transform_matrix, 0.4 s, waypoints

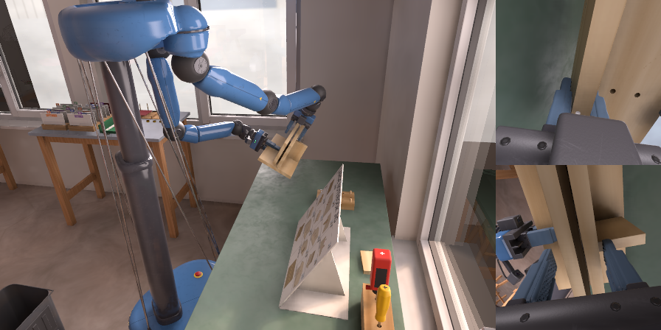R 607 38 990, -32 34 -89, 61 -64 -47, 59. L 544 99 897, 62 -63 -46, 33 -32 89, 19. Base. Camera -235 -1308 1648, 36 81 -46, 90 -43 -6
right matrix: 0.722 0.613 -0.321 0.607 0.692 -0.639 0.337 0.038 0.001 -0.465 -0.885 0.990; gripper: 0.059
left matrix: 0.711 0.333 0.619 0.544 0.703 -0.321 -0.635 0.099 -0.012 0.887 -0.462 0.897; gripper: 0.019
base: 0.000 0.000 0.000

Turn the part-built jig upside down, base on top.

right matrix: 0.719 0.616 -0.322 0.616 0.695 -0.636 0.336 0.027 0.002 -0.465 -0.885 1.021
left matrix: 0.712 0.314 0.628 0.543 0.702 -0.305 -0.643 0.099 -0.011 0.899 -0.438 0.901; gripper: 0.000
